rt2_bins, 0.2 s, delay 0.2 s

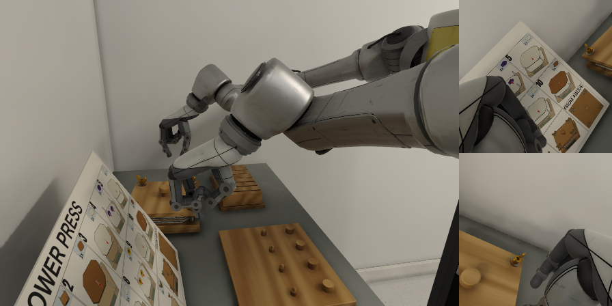R 715 -253 165, 0 0 -100, 98 -19 0, 13, tips 15 30 135, 17 71 135, 7 47 78, -11 44 70. L 626 139 193, 0 0 -100, -99 17 0, 0, tips 23 -48 87, 19 -51 134, 6 -47 81, -11 -44 72. Base. Camera 599 571 454, -5 -94 -33, -100 5 2

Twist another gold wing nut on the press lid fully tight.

0 158 130 121 128 126 155 225 128 128 128 128 128 128 128 128 128 128 128 128 128 128 128 128 128 128 255 128 128 128 128 128 128 128 128 128 128 128 128 128 128 128
